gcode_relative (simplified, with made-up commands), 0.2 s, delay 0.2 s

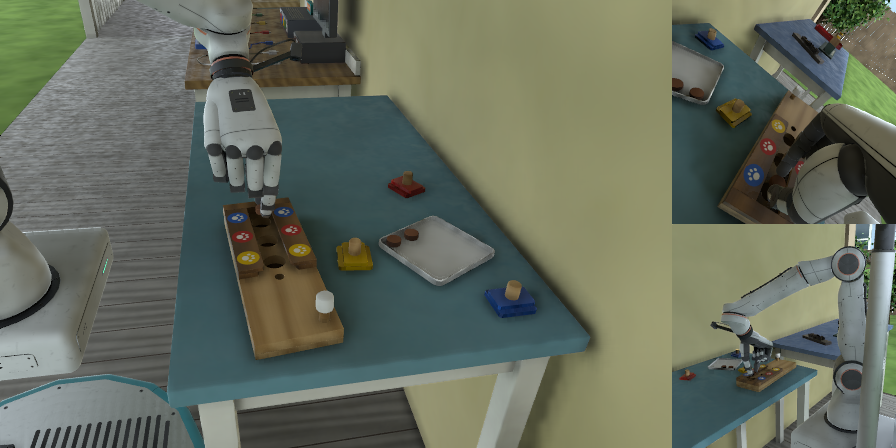R 469 51 67, 2 0 -100, 13 -99 0, 4, tips 22 49 176, 22 85 177, 9 64 89, -15 61 80, -32 60 73. Base. Camera 445 -684 489, 16 83 -54, 98 -18 3

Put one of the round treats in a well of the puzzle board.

G91 G1 X-0.3 Y-0.8 Z-1.0 A0.0 B0.0 C0.0 S1.1
M100 (thumb) 0.5 -5.7 1.8
M100 (index) -0.7 4.8 1.6
M100 (middle) 0.1 -1.0 2.1
M100 (ring) 0.2 -1.3 1.3
M100 (little) 0.5 -1.0 1.1
